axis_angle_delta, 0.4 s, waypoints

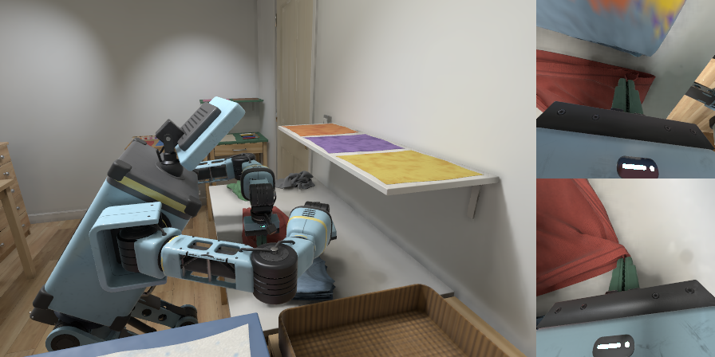R 614 -98 27, 26 45 -86, 96 -17 21, 2. L 418 -71 38, 1 10 -99, -100 7 0, 2. Base. Camera 234 -948 598, 22 92 -33, 97 -24 -1

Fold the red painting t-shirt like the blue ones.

right rotation: 0.37 0.91 -0.21 0.1; gripper: 0.0
left position: 0.4 -0.1 -0.9; rotation: -0.42 -0.85 0.31 0.1; gripper: 0.4
base: 0.0 0.0 0.0
